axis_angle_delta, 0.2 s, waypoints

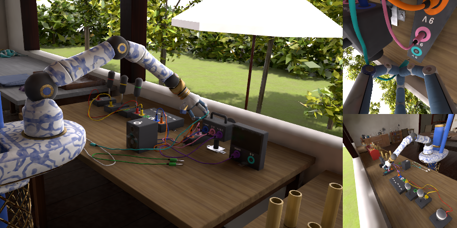R 777 -187 871, 49 -52 -70, 43 84 -32, 0, tips 0 -9 134, 5 3 131, -8 6 134. Base. Camera -425 -1163 1376, 67 68 -31, 72 -69 5

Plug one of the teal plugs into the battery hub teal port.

position: 0.1 0.0 -1.7; rotation: -0.30 -0.78 0.56 0.4; gripper: 0.0; thumb: 0.0 0.8 -0.6; index: -0.6 -0.4 -0.4; middle: 1.0 -0.8 -0.8
base: 0.0 0.1 0.0
